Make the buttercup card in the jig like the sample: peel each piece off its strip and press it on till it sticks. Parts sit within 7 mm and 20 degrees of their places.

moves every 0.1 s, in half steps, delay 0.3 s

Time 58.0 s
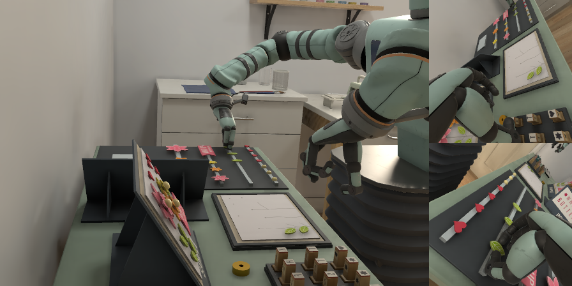C515 R516585554500600500514500401006t514525590i515552591m505537562e561516622 L542553399500600500559500419026t513487591i513435592m506464563e621484369

hold
Rm500500497
Rt501503500m500500497
R502492501i501497500
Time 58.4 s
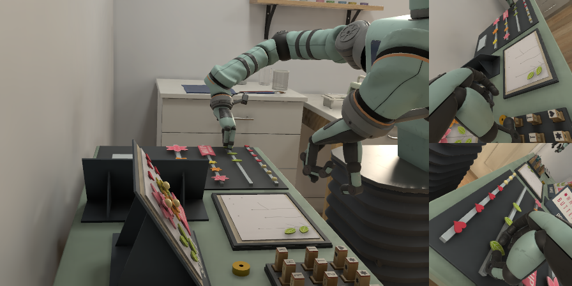C515 R516585554500600500514500401004t514527590i515550590m505537558e561516622 L542553399500600500559500419026t513487591i513435592m506464563e621484369

R502486501t501503499m500501498
R503474500
R503466500t500502499
R502476501i500498499m500500501
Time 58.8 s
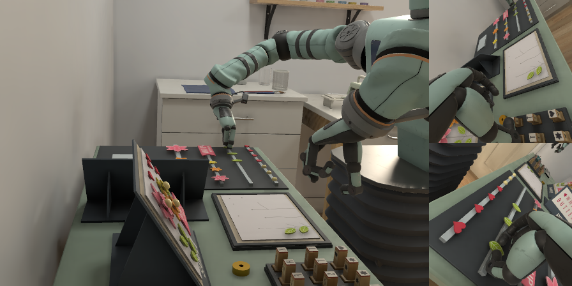C515 R516584554500600501514500401004t515527590i515550591m505537555e561515622 L542553399500600500559500419026t513487591i513435592m506464563e621484369

Rm500499502
hold
Rm500500502
R503496497
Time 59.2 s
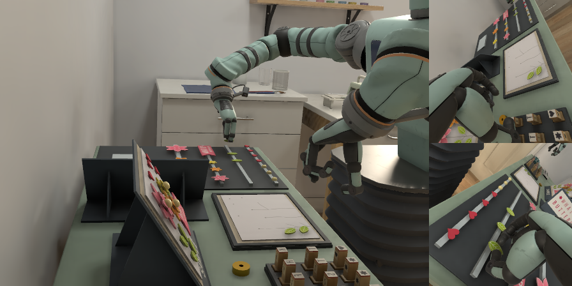C515 R516579554500600501514500401004t515527590i516550591m505538555e562513623 L542553399500600500559500419026t513487591i513435592m506464563e621484369

R507490480499506502500
R512484458499514502500e490492494
R518486429500520500500
R522494406500524500500
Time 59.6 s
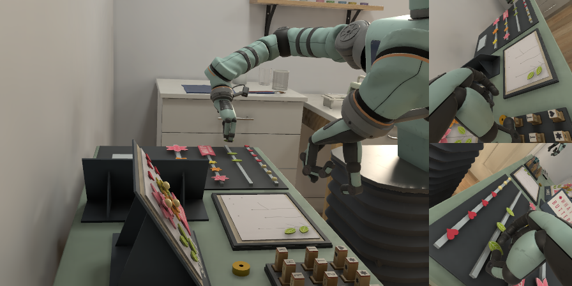C515 R516579553500600500513500401004t515527590i516550591m505537557e561513622 L542553399500600500559500419026t513487591i513435592m506464563e621484369

R523498399498526499500
R524496397498526499500
R524496397499526502500
R526496399499526502500i500497499
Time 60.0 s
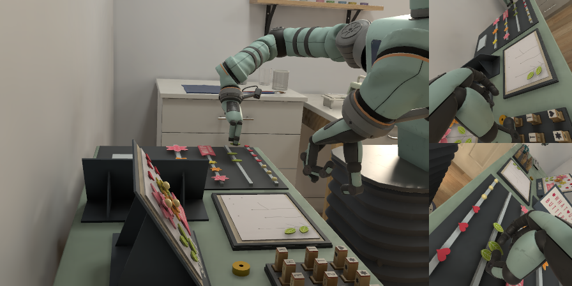C515 R520577536500600501497501400004t515527590i516550591m505537557e557513620 L542553399500600500559500419026t513487591i513435592m506464563e621484368

R526496399499528502500t500503499
R524496397499528502500m500500499
R524496397498526499500
R524498397500526500500
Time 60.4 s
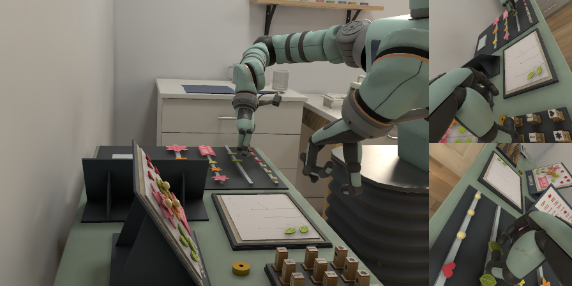C515 R525577514500600501478501402004t515527590i515550592m505537557e545520609 L542553399500600500559500419026t513487591i513435592m506464563e621484369

R526498399499528502500t500502500
R526496399499528502500m500500501
R524496400500528500500i500498499
R524498400500526500500t500501499i500499499m500499502
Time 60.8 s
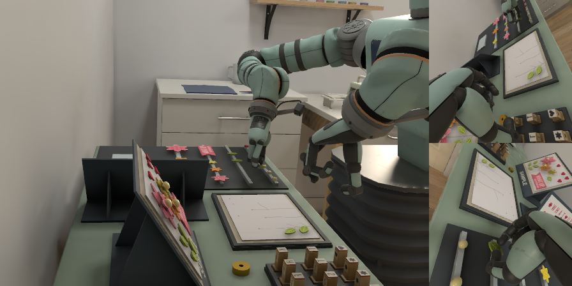C515 R531577491500600501459501409004t514527590i515550592m505537556e534530589 L542553398500600500559500419026t513487591i513435592m506464563e621484369

R523498399499526502500
R524498400499528502500m500500502
R524498400498528499500i500499500m500500502
R523500404498526499500t500502499
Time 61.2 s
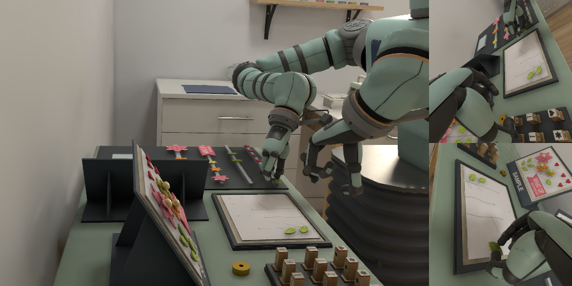C515 R536577465500600500439500420004t514527591i515550591m505536558e529537555 L542553398500600500559500419026t513487591i513435592m506464563e621484369

R520508417499524502500i500498499
R516520435499520502500m500500499
R510528464500512500500t501502500
R503530487500506500500
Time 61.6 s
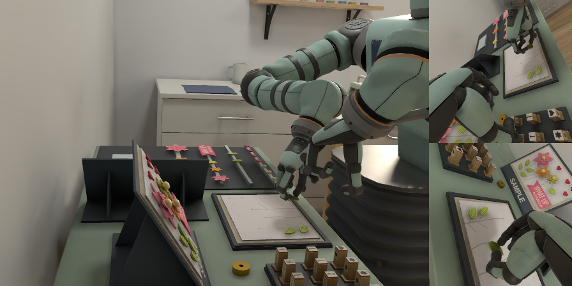C515 R541578446501600500426500432004t514527590i515550592m505536559e533538536 L542553398500600500559500419026t513487591i513435592m506464563e621484369

R500524500
R499516504
hold
R500504503m500500501
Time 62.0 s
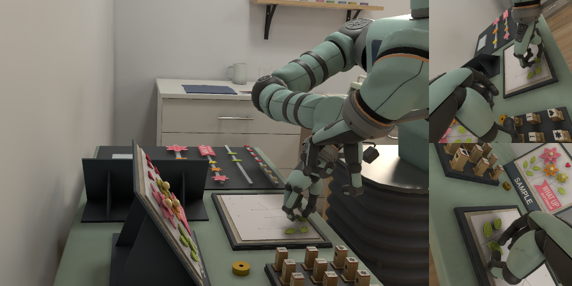C515 R543584438500600500421500439004t515527591i515550591m505536558e539541525 L542553398500600500559500419026t513487591i513435592m506464563e621484369

Rm500501500
Rt500503499i501497499m500500499
Rt500502499i500498499m500500499
Rt500501500i500499500
Rt500499500i500501500m500500501
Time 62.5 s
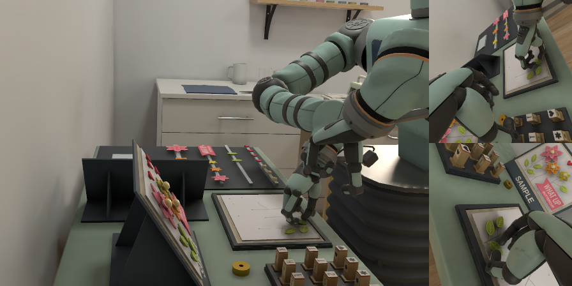C515 R543585439500600500421500439004t515527590i515550591m505536559e539542525 L542553399500600500559500419026t513487591i513435592m506464563e621484368

Ri500502500
Rt500498500i500503500
Rt500497501i499503501
Rt500495501i499504501
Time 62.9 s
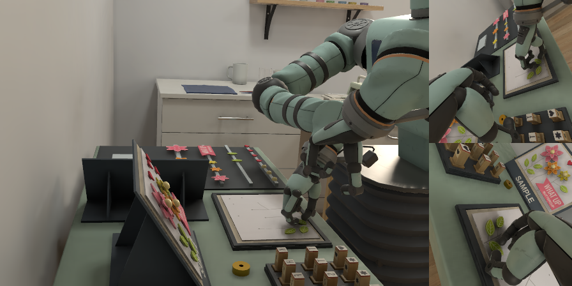C515 R543585439500600500421500439005t515526590i515550591m505537559e539542525 L542553398500600500559500419026t513487591i513435592m506464563e621484368

Ri499504501 L503496503
Rt499496501
Ri500503500
hold
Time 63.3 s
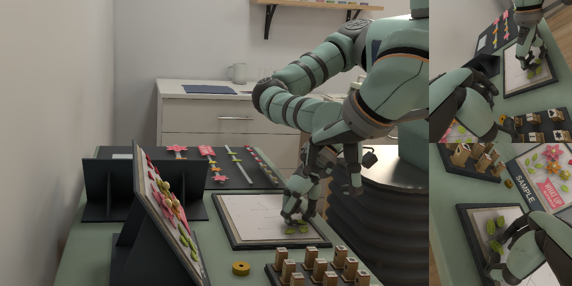C515 R543585439500600500421500439010t515522590i515554591m505537559e539542525 L542553398500600500559500419026t513487591i513435592m506464563e621484369

hold
R502498504i499501501
R502490504t500500501m500500503
R499482502499500502500t500503500i500498500m500500502
R491484492495500506500t501504499i501496499m500500498
R485490487491500511500t500501499i500501500m500500502
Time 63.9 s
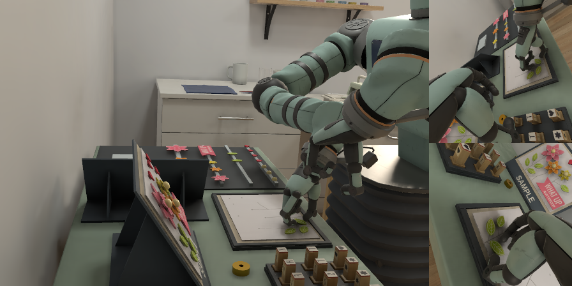C515 R543585439500600500421500439013t514521590i515556591m505537559e539542525 L542553398500600500559500419026t513487591i513435592m506464563e621484369

R489494491494500508500i500502501
hold
hold
hold
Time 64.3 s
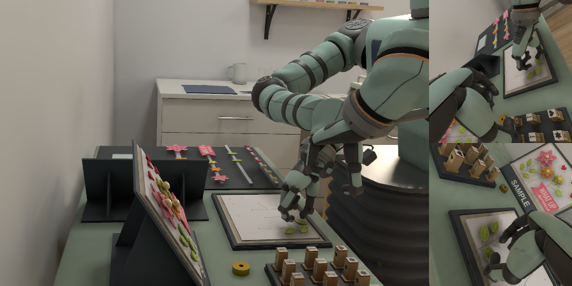C515 R540583436495600496421494439010t514523590i515555591m505536561e539541525 L542553398500600500559500419026t513487591i513435592m506464563e621484369

R502502501
R502506501
R502508504
R502506504
Rt500500501
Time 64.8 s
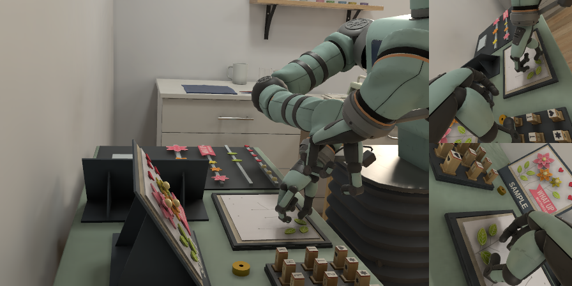C515 R540583436495600496421493439012t514522590i515557592m505536563e539541525 L542553398500600500559500419026t513487591i513435592m506464563e621484369

hold
R500502500t500499502
Rt500498502
R499500502
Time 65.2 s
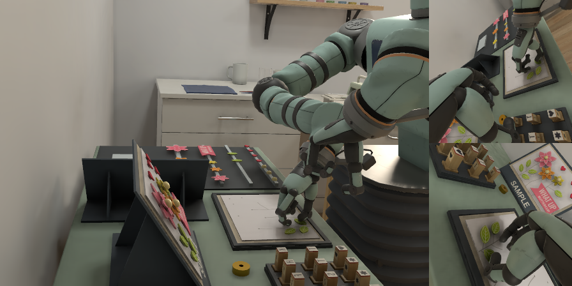C515 R540584436495600496421494439011t514523589i515557592m505536563e539542525 L542553398500600500559500419026t513487591i513435592m506464563e621484369

R500486503t501498503e493490499
R499472507499498502500e489484504
R494462529500490500500t500500501e478482529
R490460555500482500500t500501499e467482558
R486474582502476501500
R480488598503472500500
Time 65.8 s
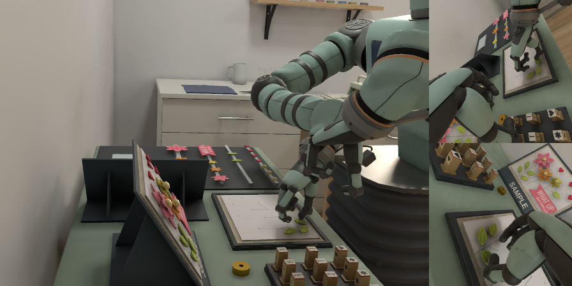C515 R539581437495600496422493437013t515521592i515557592m505536563e536539528 L542553398500600500559500419026t513487591i513435592m506464563e621484369

R477496604503472497500
R477498604503470497500
R479498603503470500500
R479498605503470500500
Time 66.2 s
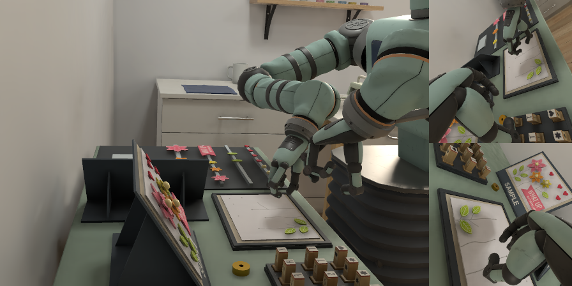C515 R535577455496600495435494424012t515522591i515557592m505536563e529537550 L542553399500600500559500419026t513487591i513435592m506464563e621484369

R479498605504470498500
R479498605503472497500
R476498606501472498500e527448607
R476498606503470500500e534442597
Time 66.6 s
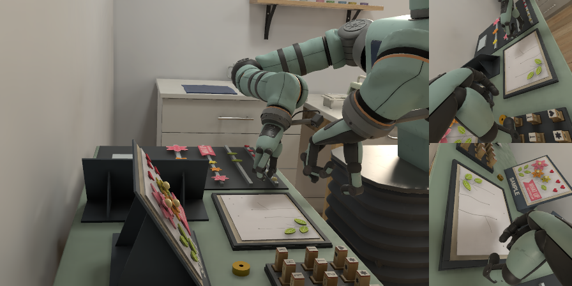C515 R530577478497600496454495411012t515522591i515557592m505536563e530532576 L542553398500600500559500419026t513487591i513435592m506464563e621484369

R477498604504470498500
R479498605503470497500
R479498605501470498500
R476498606501472498500
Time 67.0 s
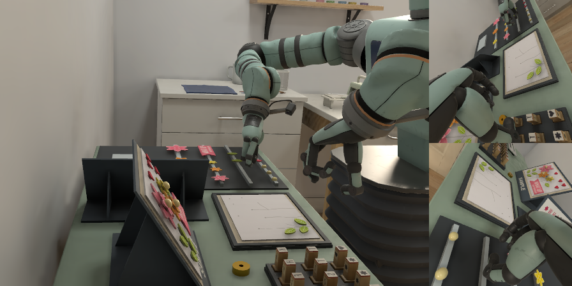C515 R525577497498600497472497404012t515522591i515557592m505536563e535523594 L542553399500600500559500419026t513487591i513435592m506464563e621484369

R475498604503472497500
R477500601504472498500
R483506582503474500500
R488512561501480498500
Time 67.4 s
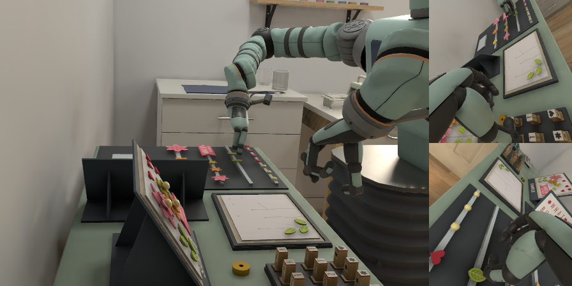C515 R520577520499600498493498400012t515522591i515557592m505536563e545513609 L542553399500600500559500419026t513487591i513435592m506464563e621484369

R494508532500488500500
R499502510
hold
R502496501
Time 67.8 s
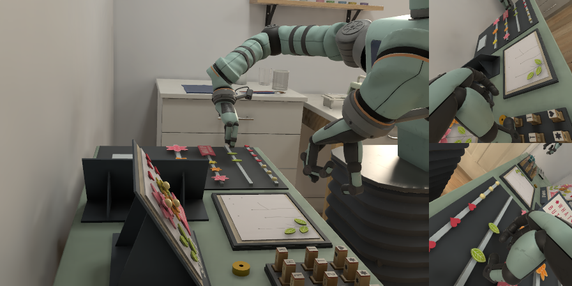C515 R516579538500600500513499401012t515522591i515557592m505536563e552512616 L542553399500600500559500419026t513487591i513435592m506464563e621484369

R503498503
R512512502503500500500
R519526503
R514524502
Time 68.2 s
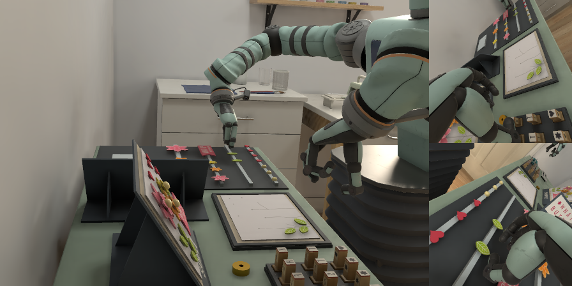C515 R516579539500600500514500401012t515522591i515557592m505536563e552512616 L542553399500600500559500419026t513487591i513435592m506464563e621484369

R507518501
hold
R502500501
hold
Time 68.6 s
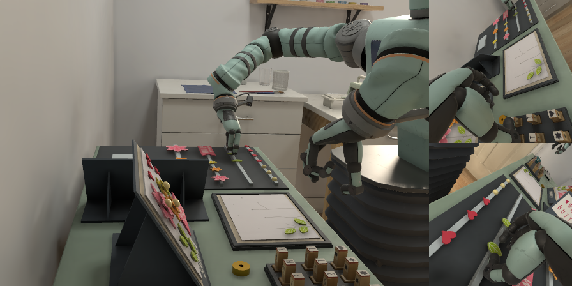C515 R518584539500600501514501401012t515522591i515557592m505536563e553514616 L542553399500600500559500419026t513487591i513435592m506464563e621484369

hold
Ri499500500
R502500501
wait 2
Rt500503500i500498500
Rt500505500i501495500
hold
Ri500496501
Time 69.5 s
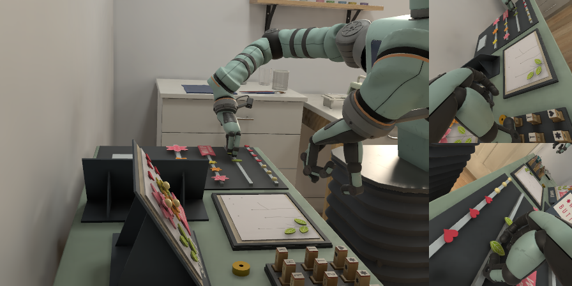C515 R518585539500600501514501401011t515523591i514556591m505536563e552515616 L542553399500600500559500419026t513487591i513435592m506464563e621484369

Rt500499500i500500501
Rt500499499i500499499m500500499
Rt500501498i500498498m500500497
hold
Rt500503499i500497499m500500497
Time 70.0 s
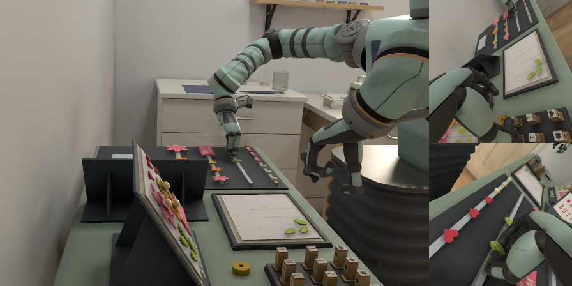C515 R518585539500600501514501401006t515526591i515552591m505536563e552515616 L542553399500600500559500419026t513487591i513435592m506464563e621484369

Rm500500497
R502496501
R502492501i500497500m500500497
R502486501
R502474501i501496499m500500498
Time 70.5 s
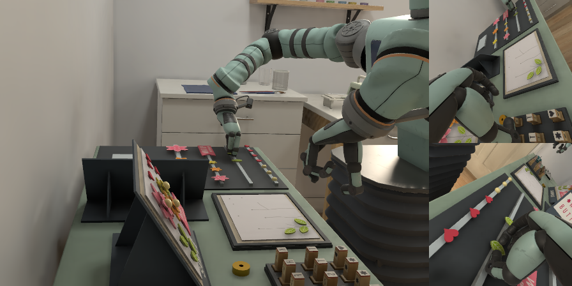C515 R518585539500600501514501401004t515527589i515551590m506537559e552515616 L542553399500600500559500419026t513487591i513435592m506464563e621484369

R502468501i500497499m500501498
R503476500m500501500
Ri500498499m500500501
hold
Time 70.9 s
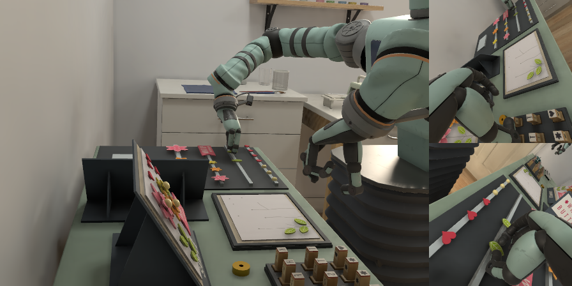C515 R518582539500600501514501401004t514527590i515550591m506537556e553513617 L542553399500600500559500419026t513487591i513435592m506464563e621484369

Rm500500501
R501496498500502500500
R506490481500506500500
R509484458500508500500
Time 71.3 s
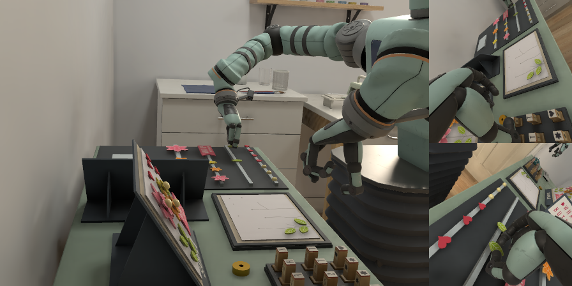C515 R518579539500600501514501401004t514526590i515550591m506537556e553512617 L542553399500600500559500419026t513487591i513435592m506464563e621484369

R513488429500512500500
R517494409500516500500
R519496401499516502500
R517496399499516502500
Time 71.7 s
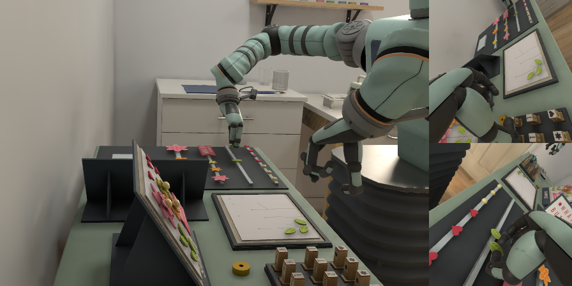C515 R520577530501600501508501400004t514526590i515550591m506537556e549512613 L542553399500600500559500419026t513487591i513435592m506464563e621484369

R520496399499518502500
R520498399500518500500t501502500m500500501
R519498401498518499500t501503500i501497499
R519496401497518500500m500500499
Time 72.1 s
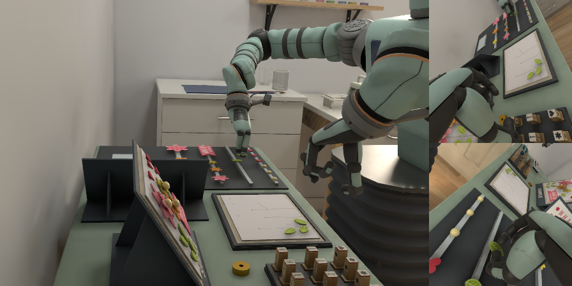C515 R524577508500600501495501400004t514527590i515550591m506537556e537516600 L542553399500600500559500419026t513487591i513435592m506464563e621484369

R519496401499516502500t500503499m500500499
R517498402499516502500
R519498401499518502500t500502499i500498499m500500501
R519498401500518500500t500501499
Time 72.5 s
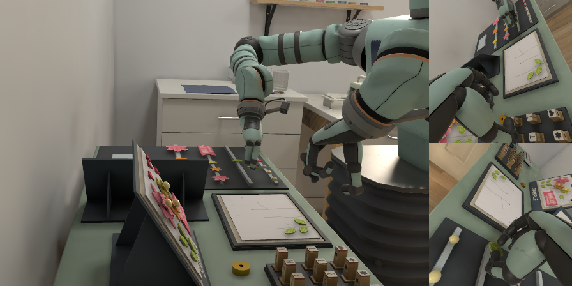C515 R527577488501600501484501401004t515527591i516549592m506537556e530521586 L542553398500600500559500419026t513487591i513435592m506464563e621484369

R517496402500518500500m500500502
R517498402499518502500i500499499m500500502
R517498402499516502500m500500502
R518500405499516502500t500501500i500499500m500500502
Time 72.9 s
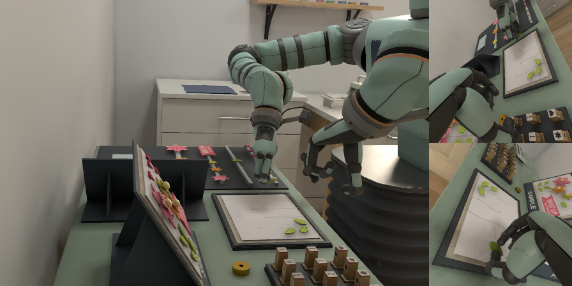C515 R531577466501600501471501404004t515526591i515549592m506537557e525525564 L542553398500600500559500419026t513487591i513435592m506464563e621484369

R516508416499516502500t500502500
R513518432499514502500t500502499i500498499
R507526461499510502500t500502499
R502530488i500498499
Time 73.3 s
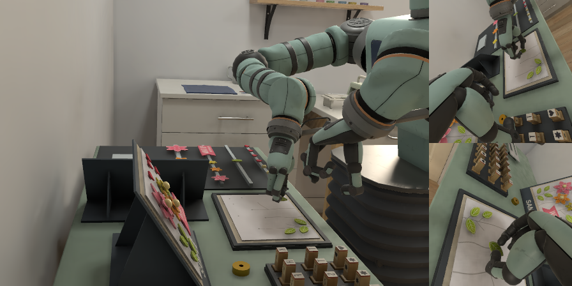C515 R535578444501600501460501408004t515526591i515549592m506537559e527527541 L542553398500600500559500419026t513487591i513435592m506464563e621484369

R502524501
R499516504t500501500
R500506503
Rt500502500
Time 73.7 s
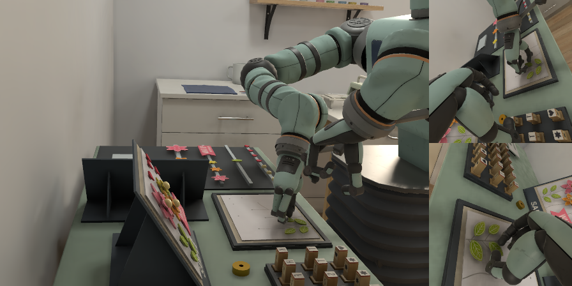C515 R536584437500600501454501411004t515526591i515549592m506537560e532531530 L542553398500600500559500419026t513487591i513435592m506464563e621484369

Rt500503499i500497499m500500499
Rm500500498
hold
Rt500501500i500499500m500500501
Rt500499500i500501500
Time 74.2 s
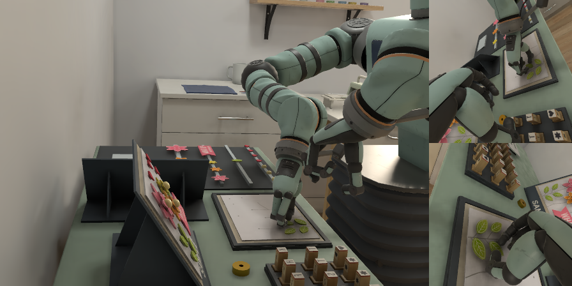C515 R536585437500600500454500411004t515526590i515549591m506537558e532533530 L542553398500600500559500419026t513487591i513435592m506464563e621484369

Ri500502500
Rt500498500i500503500
Rt500497501i500503500
Rt499495501i499504500
Ri499505501
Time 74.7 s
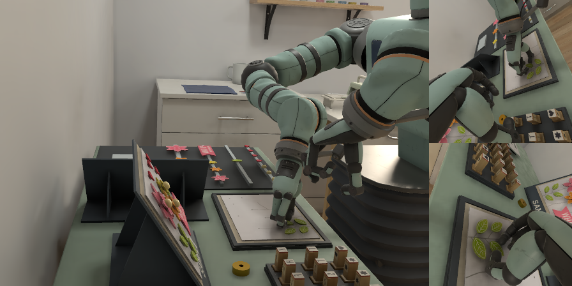C515 R536585437500600500454500411006t515525590i515551591m506537560e532533530 L542553398500600500559500419026t513487591i513435592m506464563e621484369

hold
Rt500498500i499503501
hold
hold
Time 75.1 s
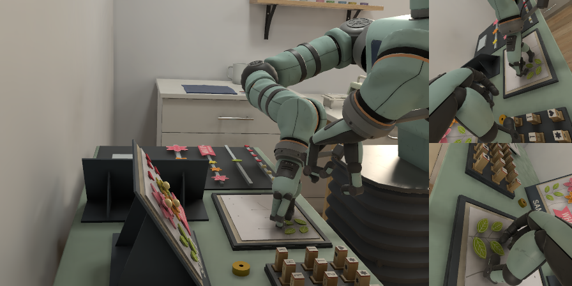C515 R536585437500600500454500411012t514521590i515554591m506537560e532533530 L542553398500600500559500419026t513487591i513435592m506464563e621484369

Rt500502500
R502490501e497488497
R500482500
R496484489493500502500i500501500m500500501
R493490481488500505500m500500502
R495494488490500505500
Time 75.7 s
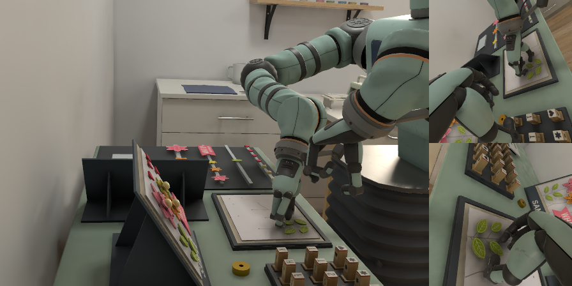C515 R536584437500600500455500411012t514522590i514556592m506537560e532532530 L542553398500600500559500419026t513487591i513435592m506464563e621484369

R500496497
hold
Rm500500501
hold
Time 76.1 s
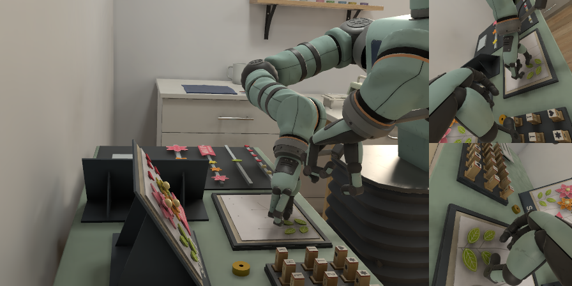C515 R534583433498600494455494411012t514522590i514557591m506537562e532532530 L542553398500600500559500419026t513487591i513435592m506464563e621484369

R502500501
R502506501
R503508503
R503506503
Rt501500501
Rt501499501
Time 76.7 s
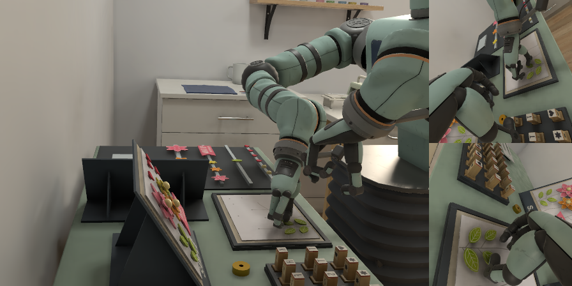C515 R534584433498600494455494411012t514522590i514557591m506537562e533533530 L542553398500600500559500419026t513487591i513435592m506464563e621484369

Rt501499502
hold
R502500501
R500486503t501498502
R501472508
R497462529500494500500t501500500
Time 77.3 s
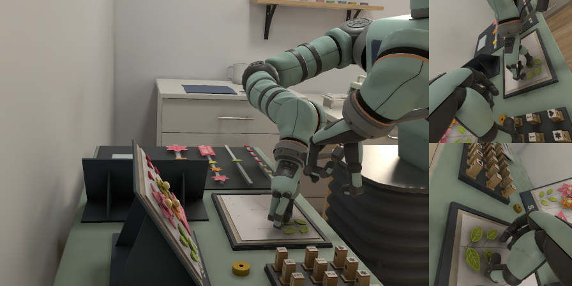C515 R534584433498600494455494411012t514523590i514557591m506537562e533533530 L542553398500600500559500419026t513487591i513435592m506464563e621484369

R492462556500488500500t500501499
R488474582502484501500
R485490598503482500500
R484496602504480498500
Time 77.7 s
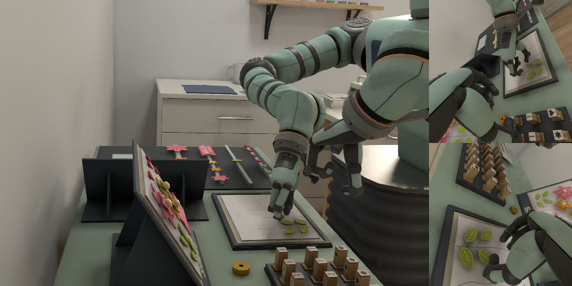C515 R534579437498600495457494410013t515521591i514557591m506537562e529529536 L542553398500600500559500419026t513487591i513435592m506464563e621484369

R483498604504480498500
R483498604503480500500
R485498605503480500500
R485498605504480498500
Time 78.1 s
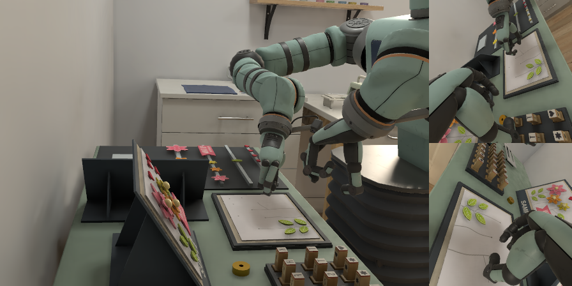C515 R530577455498600495468495405012t514522590i514557591m506537562e526527552 L542553399500600500559500419026t513487591i513435592m506464563e621484369

R483500604504482498500
R483498604503482497500
R483498604503480497500
R483498604503480500500
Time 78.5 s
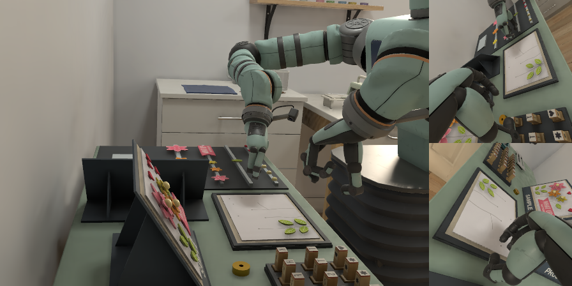C515 R526577477498600497483497402012t514522590i514557591m506537562e527523574 L542553398500600500559500419026t513487591i513435592m506464563e621484369

R483498604503480500500
R483498604503480500500
R484500599504482498500
R487506583504484498500
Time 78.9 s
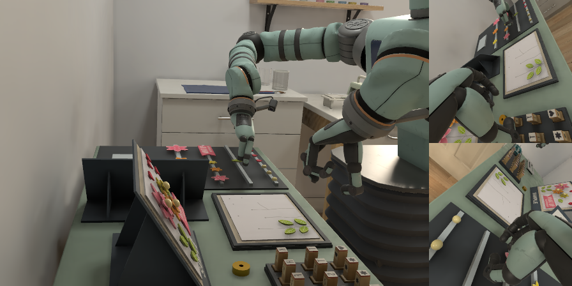C515 R522577499499600498497498400012t514522590i514557591m506537562e533516594 L542553398500600500559500419026t513487591i513435592m506464563e621484369

R491510563503486500500
R494508535
hold
R502498501
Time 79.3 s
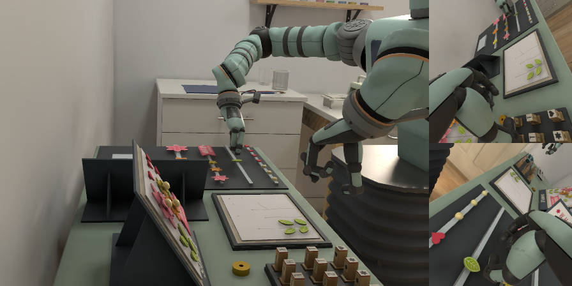C515 R519577520500600500511500401012t514522590i514557591m506537562e542513606 L542553399500600500559500419026t513487591i513435592m506464563e621484369

R503496500500500500500
R504498501
R513512503
R520526504
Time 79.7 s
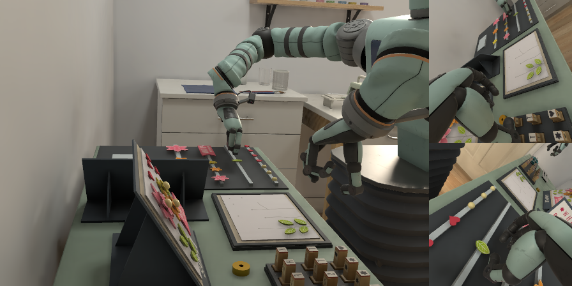C515 R518579524500600501514501401012t514522590i514557591m506537562e544514608 L542553399500600500559500419026t513487591i513435592m506464563e621484369

R517524501
R507518501e497506497
hold
R502500501
